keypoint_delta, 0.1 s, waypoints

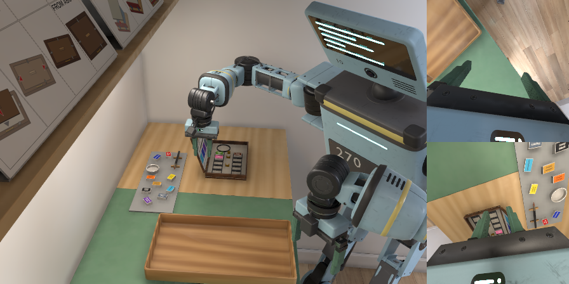R -33 808 1280, 1 100 2, -99 1 17, 37. L 234 705 701, 0 100 0, 56 0 -83, 110. Base. Camera 949, 0 51 86, 100 -1 0

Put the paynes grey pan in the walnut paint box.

R449520460499500499499500501 L500500500 B500500500
